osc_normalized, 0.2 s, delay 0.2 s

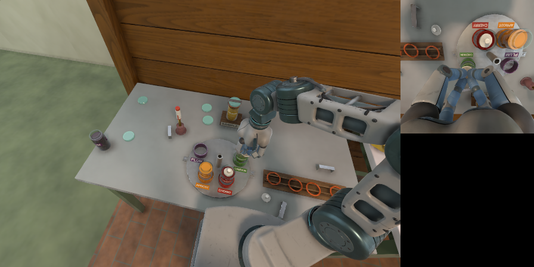R 376 86 174, 1 -1 -100, 71 71 0, 7, tips 0 -13 157, 12 0 157, 0 12 157, -14 0 157. Base. Camera 10 179 756, 56 13 -82, 23 -97 0

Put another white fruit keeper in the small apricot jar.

[-0.132, 0.254, 0.040, 0.000, 0.000, 0.000, 1.00, 0.000, 0.000, 0.000, 0.000, 0.000, 0.000, 0.000, 0.000, 0.000, 0.000, 0.000, 0.000, 0.000, 0.000, 0.000]
